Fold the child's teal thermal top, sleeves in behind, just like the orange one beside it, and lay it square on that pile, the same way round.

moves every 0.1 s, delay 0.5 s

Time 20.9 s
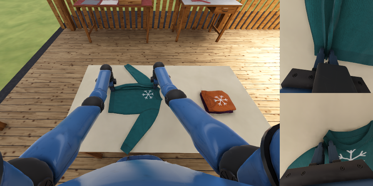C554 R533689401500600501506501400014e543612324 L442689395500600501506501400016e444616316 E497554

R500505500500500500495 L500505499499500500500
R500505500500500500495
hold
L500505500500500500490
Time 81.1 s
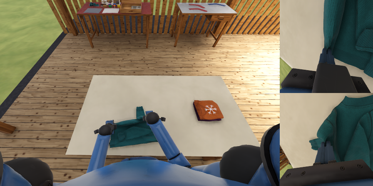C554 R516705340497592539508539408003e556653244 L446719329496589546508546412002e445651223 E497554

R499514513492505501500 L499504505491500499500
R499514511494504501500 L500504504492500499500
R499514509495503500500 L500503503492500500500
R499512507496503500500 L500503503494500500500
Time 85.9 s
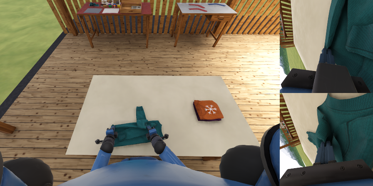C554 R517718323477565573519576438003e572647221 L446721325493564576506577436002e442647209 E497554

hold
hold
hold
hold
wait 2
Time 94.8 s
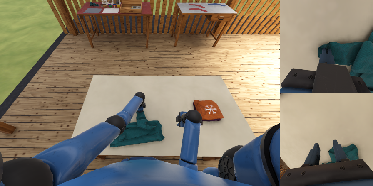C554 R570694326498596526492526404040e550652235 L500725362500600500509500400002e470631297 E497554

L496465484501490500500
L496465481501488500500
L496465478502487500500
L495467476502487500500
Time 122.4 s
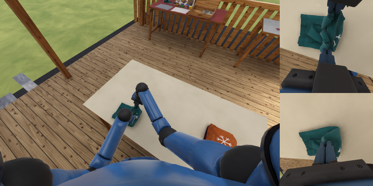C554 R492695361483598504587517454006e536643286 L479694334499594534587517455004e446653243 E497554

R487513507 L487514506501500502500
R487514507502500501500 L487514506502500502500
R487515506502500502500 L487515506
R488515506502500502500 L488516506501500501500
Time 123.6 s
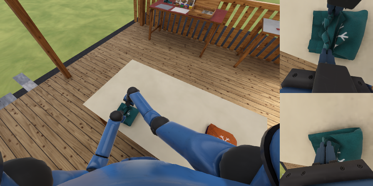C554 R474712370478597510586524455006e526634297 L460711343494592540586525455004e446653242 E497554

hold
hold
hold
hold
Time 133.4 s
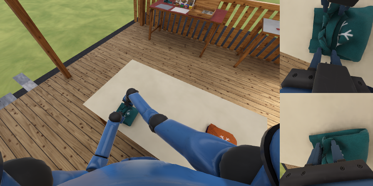C554 R472715371477597512586526455030e524631299 L458714343493591541585526455032e446653241 E497554

R513486494501500505500 L513486497503500504500
R516487492501500506505 L517487496503500505505
R517489490502499506500 L519490496503500505500
R517492490502499506506 L519493496503500504506
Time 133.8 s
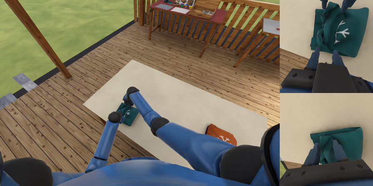C554 R474709370477597512586526455040e526634296 L459709341493591541585527455040e445653239 E497554

R516497491501499507500 L519496495504500505500
R517500491501499507506 L519499495504501505507
R517502489501499507500 L520502494504501505500
R517503488501499507506 L521503493504500506506
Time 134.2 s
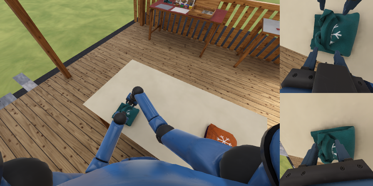C554 R480703367469594514583534456050e533641289 L465703339487589545583534456050e444653238 E497554

R517504489501499507500 L520504493504500506500
R516505489501499507507 L518505494504501505506
R513506490501498507500 L515506495504501505500
R509506493501498507500 L512506497503501505500
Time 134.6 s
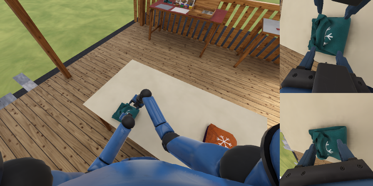C554 R488702363459590515580543458062e540646280 L474702337481585550580543458063e444653239 E497554

R505508496501499506500 L508507499503500505500
R503510496501500505500 L505509501503500504500
R502511497501500504500 L503512501502500504500
R501513497501499504500 L502513501501500503500
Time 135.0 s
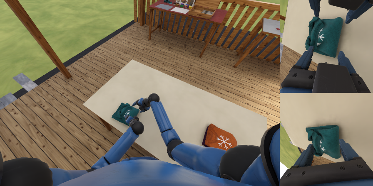C554 R495704358449585516575553460075e546649272 L482704334474579555576553461075e445653241 E497554

R500513498501499503500 L502512501501500503500
R500511498501500502500 L501511501
R500509499501500502500 L501509501501501501500
R499507499 L500506500501500501500
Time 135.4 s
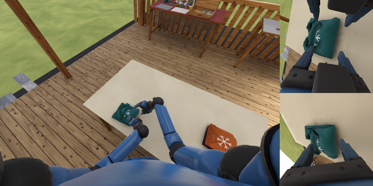C554 R497707355442579517571560462075e549650269 L486708334468574559571560463075e447653244 E497554

L500503500
hold
hold
hold
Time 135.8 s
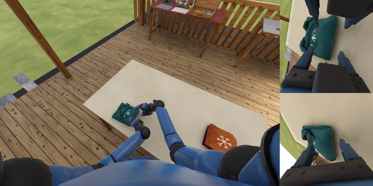C554 R497713355438577517568563464075e549651268 L486713335465572560569563464075e450653246 E497554

hold
L500500499
hold
hold
L500500500
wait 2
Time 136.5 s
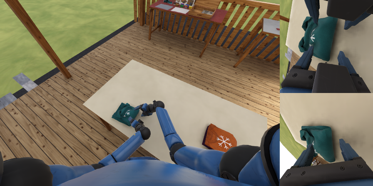C554 R497714355438576517568564464075e549651268 L486714335465571561568564465075e450653247 E497554

R499501500500500501500 L499502501
R498503501 L497503501
R496505502 L496504502
R495506502 L495506503500501501500
R494506502 L494506504
R493506503 L494505504
R493504503501500500500 L493503503
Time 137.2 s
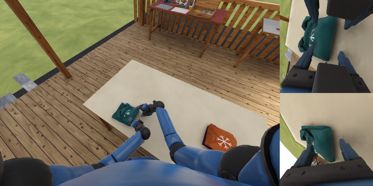C554 R497715355437576517567564464075e549651269 L486715335465571560568564465075e450653247 E497554

R493502503 L493501504
R492501504 L492501504
R491500505 L491501505
R492500505 L490501505
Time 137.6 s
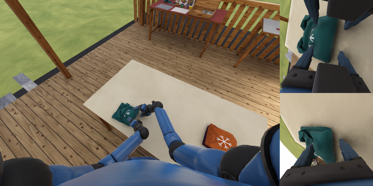C554 R494717356437576517567565464075e548650271 L484717336464571561568564464075e450653247 E497554

R492500505 L491501506
R492500505 L492501505
R493500503 L493501504
R495500503 L494501504
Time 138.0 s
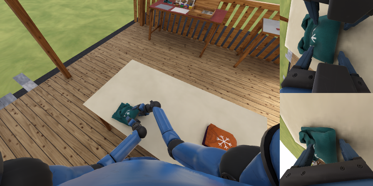C554 R491718358437575518567565465075e547649273 L481718338465571561568564464075e449653247 E497554

R497500502 L495501503
R498500501
R499500501
hold
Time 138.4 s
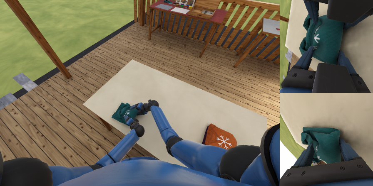C554 R487718359437575518567565465075e545648276 L477718340465571560568564464075e449653246 E497554

hold
hold
hold
R499500501500500500495 L498500502501500501496
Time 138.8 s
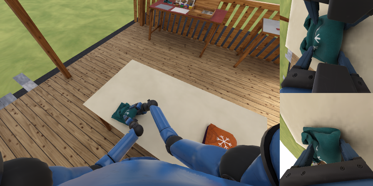C554 R486718360437575518567565465075e545648277 L476718340465572560568564464075e448653246 E497554

R499500501500500501490 L498500502501500501490
R500500500 L500501501501500501500
R501501499501500501485 L501502500501500501485
R502501499 L501502500501500501500
R502501500500500501495 L502501500501500502493
R501501499 L502501499
R501502499500500501494 L502501499501500501494
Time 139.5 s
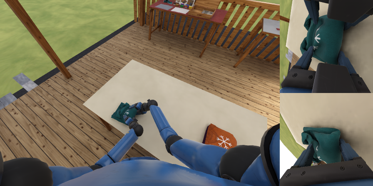C554 R486718360437575518567565465075e545648278 L476718341465571561567564464075e448653246 E497554

R501502499501500501500 L501501499
R501501499501500501495 L501502499501500501495
R501501499
R501502499500500500494 L502501500500500500495
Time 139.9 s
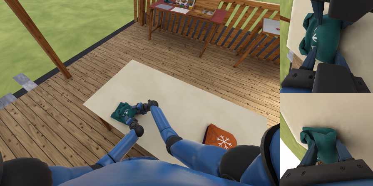C554 R487719360435574518566566465055e545648277 L476719340463570561566566465055e449653246 E497554

R501502499501500501500 L502502500500500501500
R501502499501500501495 L501502499500500501494
R502502499 L501501499
R501502499500500501495 L501501499501500501495
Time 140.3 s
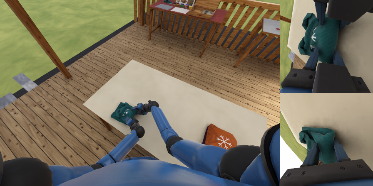C554 R487720359434573519565568466044e546648276 L477720340462568562565568466044e449653246 E497554

R501502499 L501502499
R501501500501500501494 L501502499500500501494
R501501499 L501502499500500501500
R502502499500500501495 L501502499501500501495
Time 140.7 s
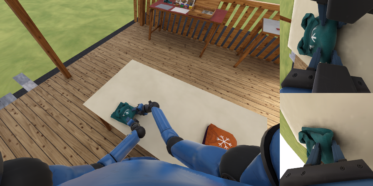C554 R487721359434572520565569466033e546648276 L477720340461568562564568466033e450653247 E497554

R502502500
R501502500500500501494 L501501500500500501494
R501502499 L501502499
R501502499501500500500 L501502499
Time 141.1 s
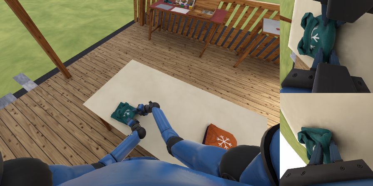C554 R488721359433571520564570467023e546648276 L478721339460567563564569466023e451653248 E497554

hold
R500500500 L500500500501500500500
R500500500500500500493 L500500500501500500493
R500500500500500500493 L500501500500500500493
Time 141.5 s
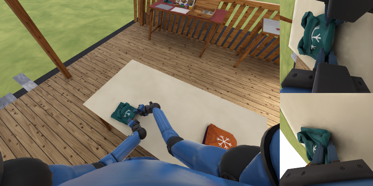C554 R489722359431570520562571467014e546648276 L478722339460566564563571467014e451653248 E497554

R501501500500500500495 L500501500499500500494
R501502500500500500495 L500501500499500500494
R500501500500500500495 L500501500500500500495
hold
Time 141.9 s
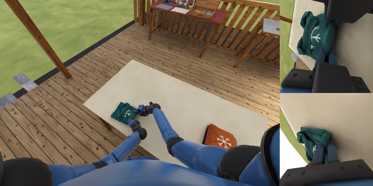C554 R489723358431570521562571467014e547648276 L479722339459565564562571467014e451653248 E497554

hold
hold
hold
L500500500
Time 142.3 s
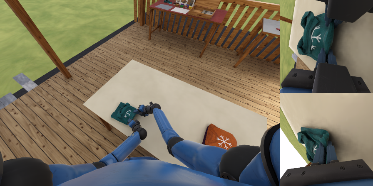C554 R489723359431569521562571467010e547648276 L479722339459565564562571467011e452653249 E497554

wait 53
R500498500500500499500 L500497500
R500495500 L499494500
R499491500500500499500 L499490500500500499500
R499486500500500499500 L499486501500500499500
R498483501500500499500 L498483501500500499500
R498482501500500498500 L497482501500500498500
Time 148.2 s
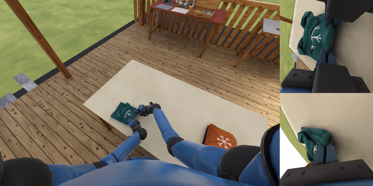C554 R489722359431569521562572467010e547648276 L479722339459565564562571467011e452653249 E497554

R497482501 L497482501
R497482501500501499500 L497482501500501499500
R497482502499501499500 L497483502
R496482502499500499500 L496482503500500499500
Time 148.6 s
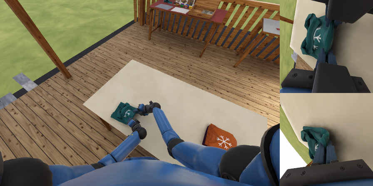C554 R489718358432570521563570467010e547649273 L478718339460566564563570467010e450653247 E497554

R495483503 L496483502
R495483503500500499500 L495483502500500499500
R495483503 L494483503500500499500
R494483503499500499500 L494483503499499499500
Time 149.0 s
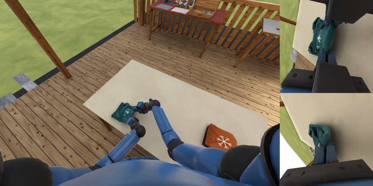C554 R488711359434572521564569466010e547650272 L477710340462567564564569466010e447653244 E497554

R493483503 L494483503
R493483503500499499500 L494483504500500499500
R494483503 L494483503
R495482503499500499500 L494483503500500499500
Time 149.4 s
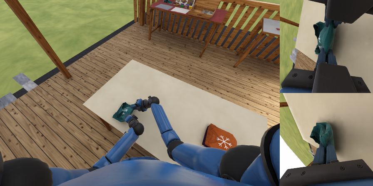C554 R486703360435573521565567466010e546649272 L475703341464568564565567465010e446653242 E497554

R495482503 L494483503
R494483503 L495483502
R494483503 L495482502
R494482503 L494482503
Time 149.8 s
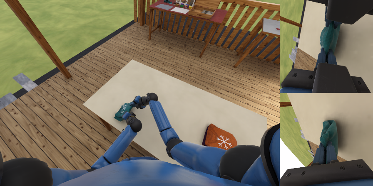C554 R483695361436575520567566465010e545649274 L472695342464569563566566465010e445653242 E497554

R495482503 L494482503
R495482502 L495482503
R495482502 L495482503
R496482502 L496482502
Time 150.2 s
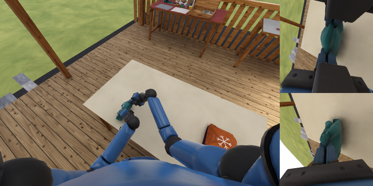C554 R480688363437575519567565465010e544648276 L470688344465570563567565464010e445653241 E497554

R497482501 L498482501
R498482500 L499482501
R499482500 L499482500
R500482500 L500482500
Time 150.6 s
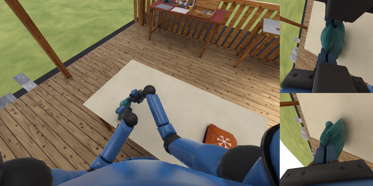C554 R478680364437575519567565465010e542647279 L467680345465570563567565464010e445653242 E497554

R501481499 L501482499
R502482499 L501482499
R502484499 L502484499500500499500
R502487499 L502487499
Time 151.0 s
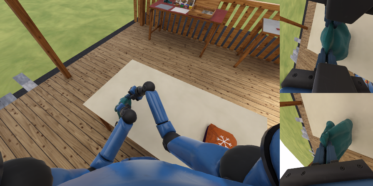C554 R476672365437575519567565465010e541646281 L466672346465570563567565464010e446653243 E497554

R502490499 L501490499
R501493499 L501493499
R500496500 L501496500
R500498500
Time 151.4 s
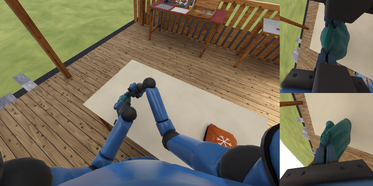C554 R477665365437575519567565465010e540645283 L466665345465570563567565464010e448653246 E497554

hold
hold
hold
hold
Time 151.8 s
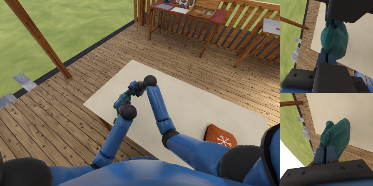C554 R477659364437575519567565465010e540645283 L467659345466570563567565464010e449653247 E497554

hold
hold
hold
hold
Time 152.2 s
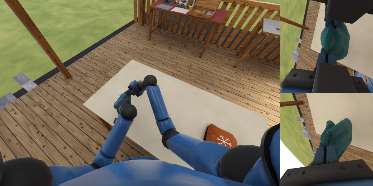C554 R477659364437575519567565465010e540645284 L467659345466570563567565464010e449653247 E497554

hold
hold
hold
hold
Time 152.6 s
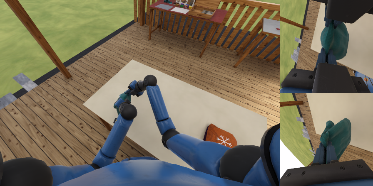C554 R477659364437575519567565465010e540645284 L467659345466570563567565464010e449653247 E497554

hold
hold
hold
hold
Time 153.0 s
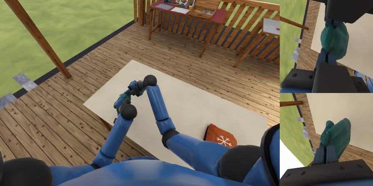C554 R477659364437575519567565465010e540645284 L467659345466570563567565464010e449653247 E497554

hold
hold
hold
hold
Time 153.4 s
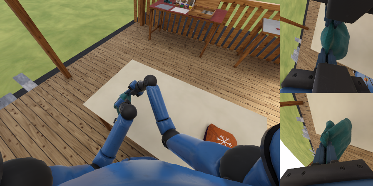C554 R477659364437575519567565465010e540645284 L467659345466570563567565464010e449653247 E497554

hold
hold
hold
hold
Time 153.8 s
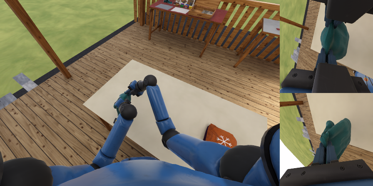C554 R477659364437575519567565465010e540645284 L467659345466570563567565464010e449653247 E497554

hold
hold
hold
hold
hold
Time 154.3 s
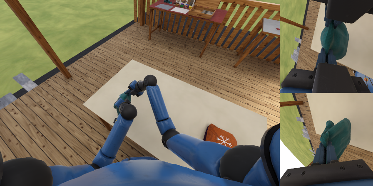C554 R477659364437575519567565465010e540645284 L467659345466570563567565464010e449653247 E497554

hold
hold
hold
hold
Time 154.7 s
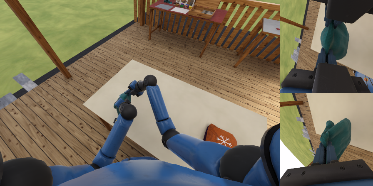C554 R477659364437575519567565465010e540645284 L467659345466570563567565464010e449653247 E497554

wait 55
E489499
E467497
E438495
E407494
E380492
E360491
E348490
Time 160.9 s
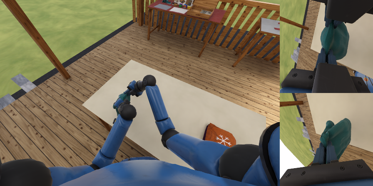C554 R474659364437575517568565466010e539645285 L465659344464570562568565466010e449653246 E496554

E346489
E353490
E369491
E393493
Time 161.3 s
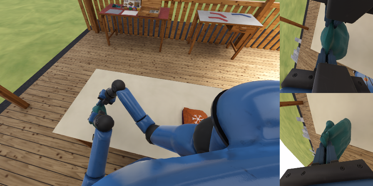C553 R423660341435575490576565497010e515645295 L422660320442570542576565497010e448653224 E472553

E423495
hold
hold
hold
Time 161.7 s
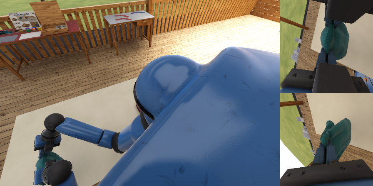C550 R376660280451575456565565540010e477646292 L387660261429570503565565540010e461654195 E438550

hold
hold
hold
hold
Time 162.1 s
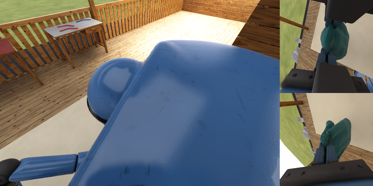C549 R367661227473575440544565562010e455646278 L384661214433570475545565562010e479655183 E415549

E502500
E515501
E540504
E572507
E602511
E627513
E644515
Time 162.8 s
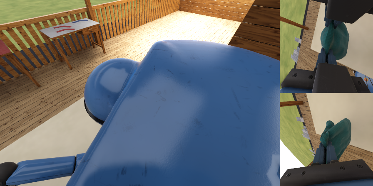C549 R367661225473575440544565562010e455646277 L385661213434570474544565562010e479655182 E414549

E653516
E653516
E643515
E625513
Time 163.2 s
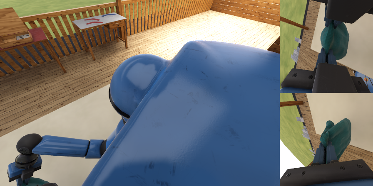C550 R370660260459575449558565549010e468646288 L384661244429570492559565549010e467654190 E429550

E599510
E567507
hold
hold
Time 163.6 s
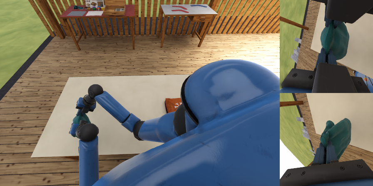C554 R414659335436575485576565503010e509645297 L415659313439570537576565503010e449653219 E467554

hold
hold
hold
hold
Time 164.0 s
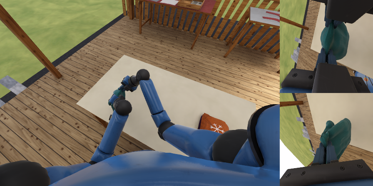C557 R471658364436575516569565468010e538644286 L462658344463570561569565468010e448652246 E494557

hold
R501497499500500499500 L500497499
R501494499499500498500 L501494499499500499500
R501491499499500498500 L501491499498500498500
R501489499499500497500 L501489499498500497500
R501488499498500496500 L501488499499499496500
